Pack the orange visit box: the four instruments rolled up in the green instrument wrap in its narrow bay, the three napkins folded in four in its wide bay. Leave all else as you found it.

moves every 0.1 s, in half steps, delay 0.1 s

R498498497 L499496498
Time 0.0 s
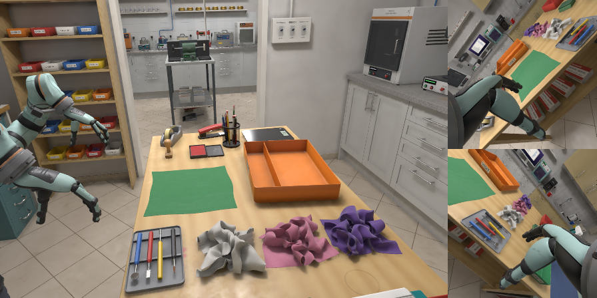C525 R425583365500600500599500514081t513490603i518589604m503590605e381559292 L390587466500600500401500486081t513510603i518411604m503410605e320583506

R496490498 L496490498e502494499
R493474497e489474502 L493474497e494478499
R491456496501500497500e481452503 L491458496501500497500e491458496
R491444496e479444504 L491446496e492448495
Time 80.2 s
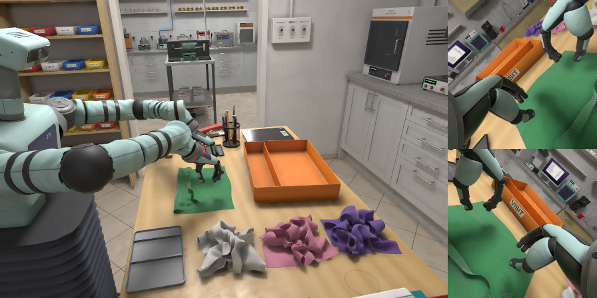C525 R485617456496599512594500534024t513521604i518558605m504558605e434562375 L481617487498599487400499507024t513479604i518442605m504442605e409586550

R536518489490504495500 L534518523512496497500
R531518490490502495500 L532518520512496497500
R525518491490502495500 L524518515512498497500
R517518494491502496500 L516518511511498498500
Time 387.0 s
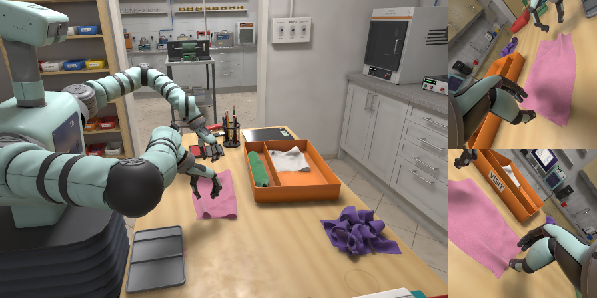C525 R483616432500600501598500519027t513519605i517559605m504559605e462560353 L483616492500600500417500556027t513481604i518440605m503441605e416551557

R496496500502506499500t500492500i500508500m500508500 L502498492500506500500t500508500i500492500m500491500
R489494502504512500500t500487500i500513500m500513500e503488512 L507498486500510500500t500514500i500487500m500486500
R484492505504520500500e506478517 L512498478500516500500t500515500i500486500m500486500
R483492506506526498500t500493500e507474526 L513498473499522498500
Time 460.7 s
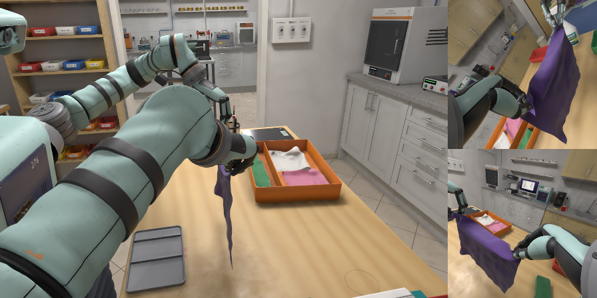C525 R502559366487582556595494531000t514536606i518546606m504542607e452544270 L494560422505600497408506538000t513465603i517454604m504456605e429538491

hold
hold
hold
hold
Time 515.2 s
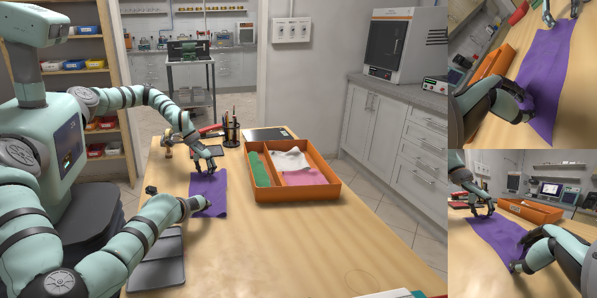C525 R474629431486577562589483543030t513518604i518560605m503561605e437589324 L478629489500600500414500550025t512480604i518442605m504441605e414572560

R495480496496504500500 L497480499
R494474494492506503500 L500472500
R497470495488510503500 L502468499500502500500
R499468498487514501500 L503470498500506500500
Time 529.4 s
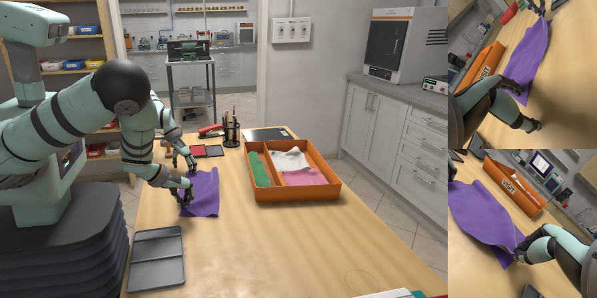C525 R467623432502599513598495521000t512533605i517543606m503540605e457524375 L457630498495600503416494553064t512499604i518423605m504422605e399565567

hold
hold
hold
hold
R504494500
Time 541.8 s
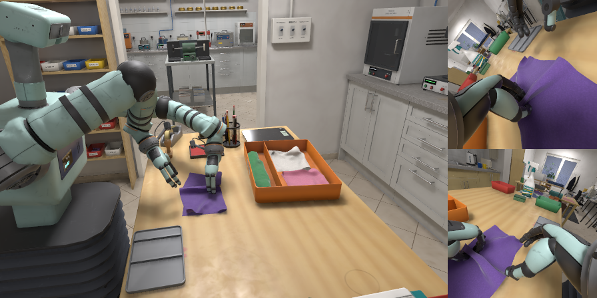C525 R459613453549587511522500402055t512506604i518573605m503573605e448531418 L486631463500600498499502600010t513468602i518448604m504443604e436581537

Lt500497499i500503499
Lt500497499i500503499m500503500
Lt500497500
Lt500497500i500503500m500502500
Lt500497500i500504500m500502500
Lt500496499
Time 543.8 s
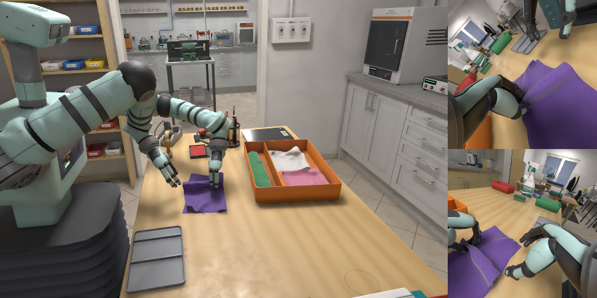C525 R459613453549587511522500402055t512506604i518573605m503573605e448531418 L488626463493600499499501600001t513465602i517452604m504451604e438578534

L522474493501502513500
L525474494501502513500i500506498
L523480495502500511500m500503499
L517486496503500508500
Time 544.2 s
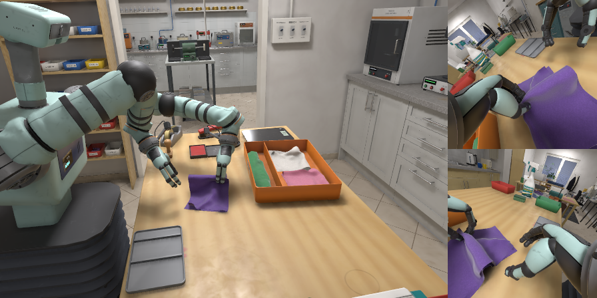C525 R459613453549587511522500402055t512506604i518573605m503573605e448531418 L493621462482598500501501600000t513464603i518452604m504451604e443575526

hold
L501496497500500500500
hold
hold
hold
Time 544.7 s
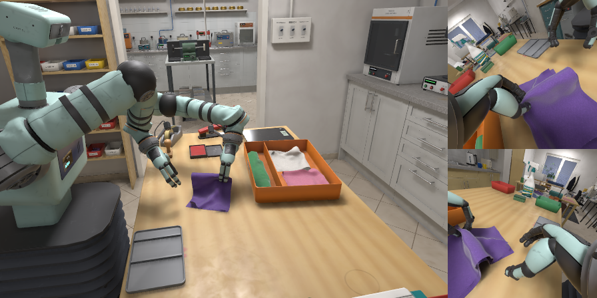C525 R459613453549587511522500402055t512506604i518573605m503573605e448531418 L495620461480598500501500600000t514465603i518452604m504451604e445574522

hold
hold
L498496497
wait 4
Re513516491
R498496501e520526487
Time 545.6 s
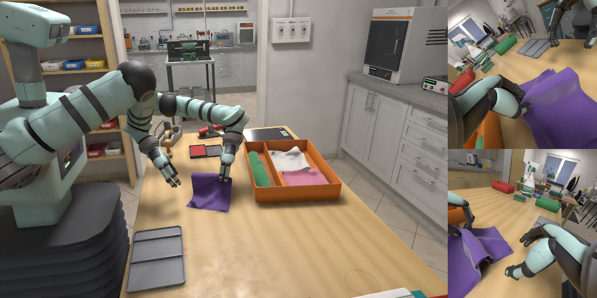C525 R459613453549587511522500402055t512506604i518573605m503573605e448531418 L495620461480598500501500600000t514465603i518452604m504451604e445574522

R498494508500502500500e514526496
R502492518499504498500e503518508
R506490527501506497500e490506521
R510492531500508496500e486504523
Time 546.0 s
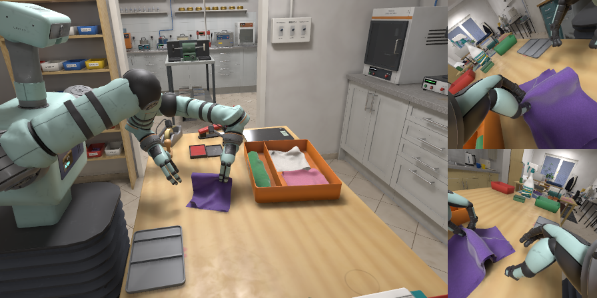C525 R460612456549586510520500402055t512506604i518573605m503573605e451535418 L495620461480598500501500600000t514465603i518452604m504451604e445573522

R522496526500508496500e494512516
R531504518502510496500e504524507
R537508510502512496500
R539514506501512497500 L498498497
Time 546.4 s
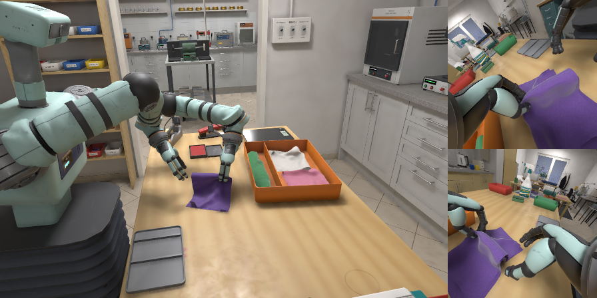C525 R465613461552585506512500401055t512506604i518573605m503573605e449538422 L495620461480598500501500600000t514465603i518452604m504451604e445573522

R535516503501510497500e507530503
R530520502502508496500e510536501
R523520499502506496500
R515516498501504497500
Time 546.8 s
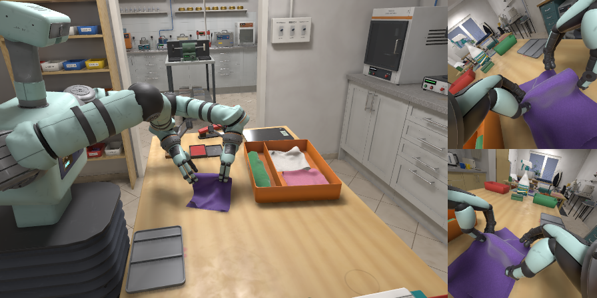C525 R473618462554584502504500400055t512506604i518573605m503573605e450544423 L495620461480598500501500600000t514465603i518452604m504451604e445573522

R507508496
hold
hold
hold
R499500498t500506500i500495500m500495500
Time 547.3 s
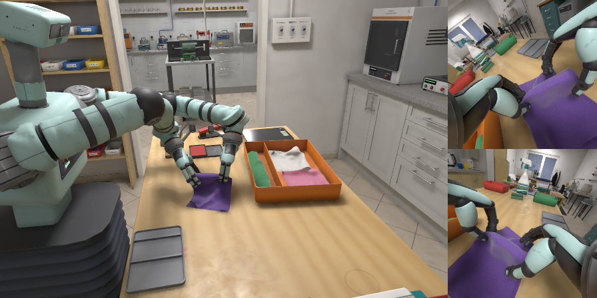C525 R475619462555584501503500400055t512506604i518573605m503573605e450547424 L495620461480598500501500600000t514465603i518452604m504451604e445573522

R499504498
R499504498i500495500m500495500
Rt500504500i500495500m500495500
Rt500504500i500495500m500495500
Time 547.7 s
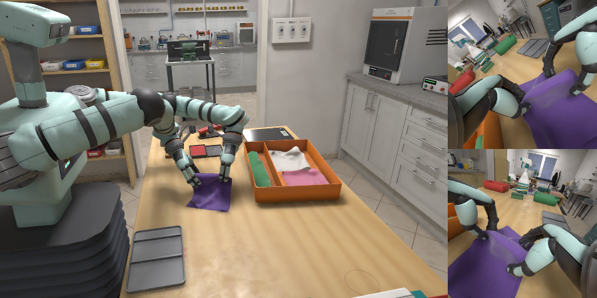C525 R475621462555584501503500400045t513511604i518568605m503568605e451548424 L495620461480598500501500600000t514465603i518452604m504451604e445573522

Rt500504500i500495500m500495500
Rt500504500i500495500m500495500
Rt500504500i500495500m500495500
Rt500504500i500495500m500495500
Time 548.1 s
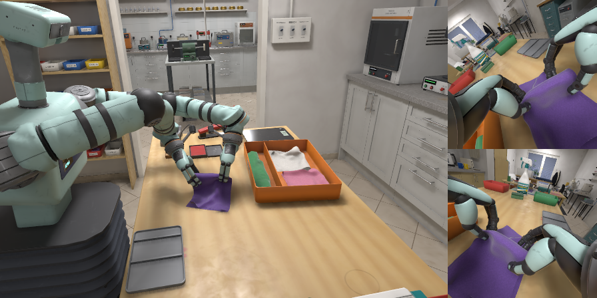C525 R475621462555584502503500400035t513515604i518562605m503562605e451548424 L495620461480598500501500600000t514465603i518452604m504451604e445573522

Rt500504500i500495500m500495500
Rt500504500i500495500m500495500
Rt500504500i500495500m500495500
Rt500504500i500495500m500495500
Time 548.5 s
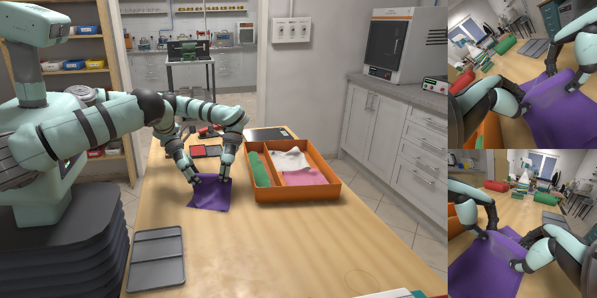C525 R475621462555584502503500400024t513520604i518556605m504556605e451548424 L495620461480598500501500600000t514465603i518452604m504451604e445573522

Rt500504500i500495500m500495500
Rt500504500i500495500m500495500
Rt500505500i500494500m500495500
Rt500505500i500494500m500495500
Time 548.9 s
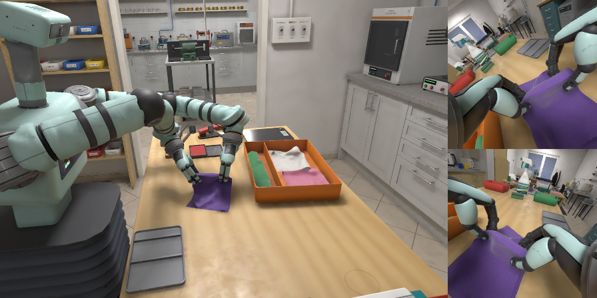C525 R475621462555584502503500400015t513523605i518551606m504551605e451548424 L495620461480598500501500600000t514465603i518452604m504451604e445573522

Rt500505500i500494500m500495500
Rt500505500i500494499m500495500
Rt500505500i500493499m500495500
Rt500506500i500494498m500494500
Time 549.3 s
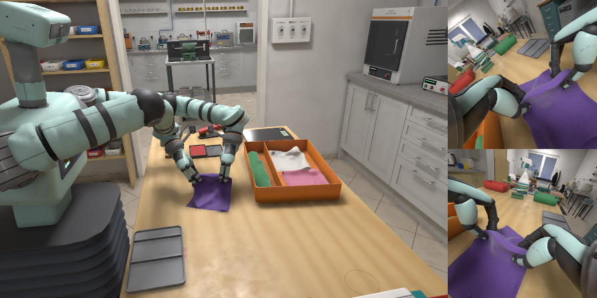C525 R475621462555584502503500400003t513529605i518545606m504545606e451548424 L495620461480598500501500600000t514465603i518452604m504451604e445573522

Rt500505499i500496499m500496499
Rt500511497i499495498m500496498
Rt501518495i498491497m501494497
Rt501521493i498488495m501493496
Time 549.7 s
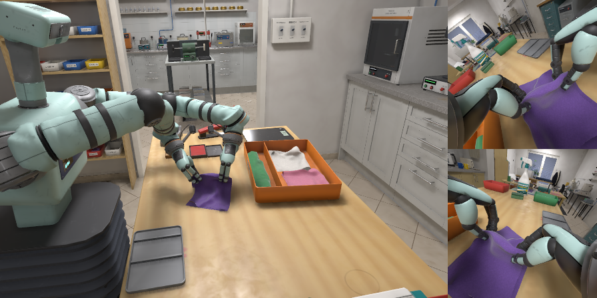C525 R475621462555584502503500400001t513528606i518542606m503541606e451548424 L495620461480598500501500600000t514465603i518452604m504451604e445573522

hold
hold
hold
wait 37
R499484498 L498486497
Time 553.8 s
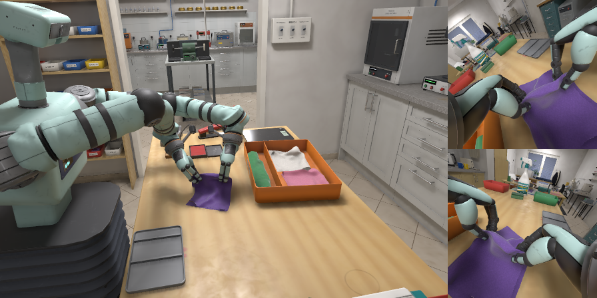C525 R475621462555584502503500400000t513529606i518541605m504542606e451548424 L495620461480598500501500600000t514465603i518452604m504451604e445573522

R498472497 L498472497
R496460498 L498458497
R496448498 L498448497
R497440495500498500500 L498440497499498503500
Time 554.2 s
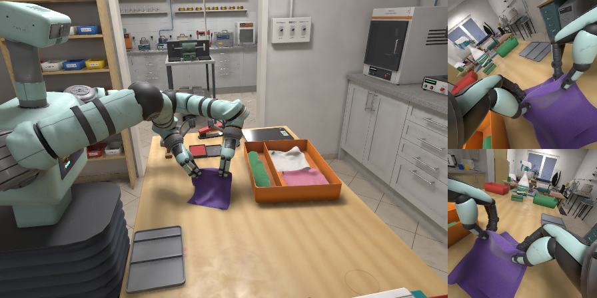C525 R475614462555584502503500400000t513529606i518541605m504542606e450544423 L495613461480598500501500600000t514465603i518452604m504451604e445571523

R497438495499496503500 L498436497499496503500
R497436495499496503500 L496434498499496503500e504478495
R497436492499496503500 L496438498500494504500e503486493
R496450490499492503500 L496452498500492504500t500492497e503492493
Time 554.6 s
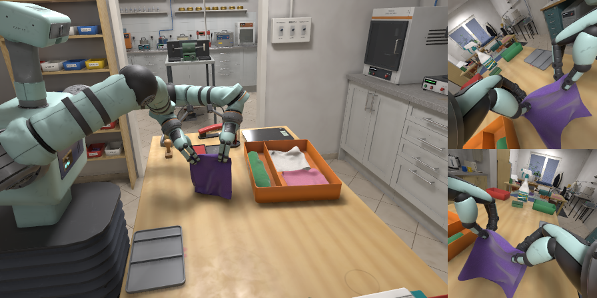C525 R475601462553585503506500400000t513529606i518541605m504542606e448533420 L495600461478598499498500600000t514465603i518452604m504451604e445565523

R495468489499488503500 L496468498499490503500e498494504
R496480486499482503500 L494480502499482503500e494498516
R495488484500476500500 L492488505501474502500
R494492483500472500500 L490494506501470502500
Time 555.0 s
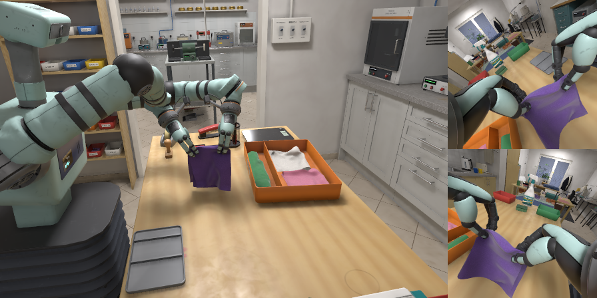C525 R474595459551586509518500402000t513529606i518541605m504542606e448527415 L494594461476597496486500599000t513465603i518452604m504451604e445563525

R494496483500470500500 L488496508498470501500
R496496483500470500500 L489496509498470501500
R498496485498472501500 L489496509499470503500
R499496484498472501500 L489496509499470503500
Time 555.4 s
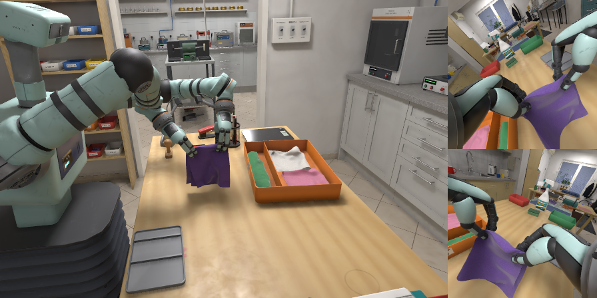C525 R473594457548586520540500408000t513529606i518541605m504542606e450523408 L492593464477597491464500593000t513465603i518452604m504451604e440563533

R502498485500472500500e515500460 L489496509500472500500
R503498486500472500500 L488496508500472500500
R503498486500472500500 L490498506500470500500
R504496488500472500500 L490498506500470500500
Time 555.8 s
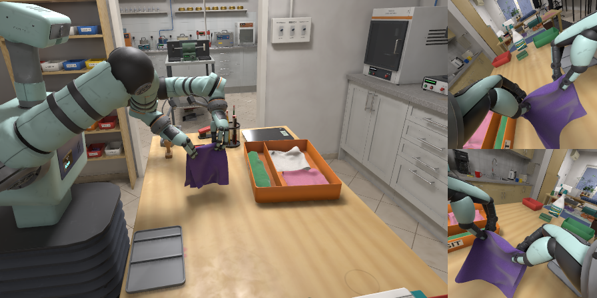C525 R474594455543586529556500417000t513529606i518541605m504542606e453522400 L491593465478597486447500585000t513465603i518452604m504451604e436562540

R504496488500472500500 L490496506500470500500
R504496488500472500500 L489496505500472500500
R505498490500472500500 L489498505499472498500
R508498490499472498500 L492496505498470497500
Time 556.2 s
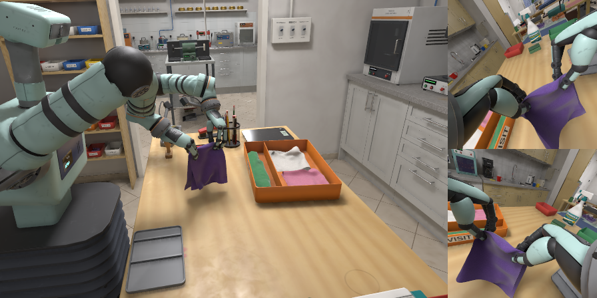C525 R475594453535586538575499433000t513528606i518541605m504542606e454521391 L489593467483597481427501568000t513465603i518452604m504451604e431559546

R510498489498472497500 L492496505498470497500
R511498491498472497500 L490496504498472497500
R512496492500472496500 L490496504498472497500
R513496491500472496500 L490498504499470498500
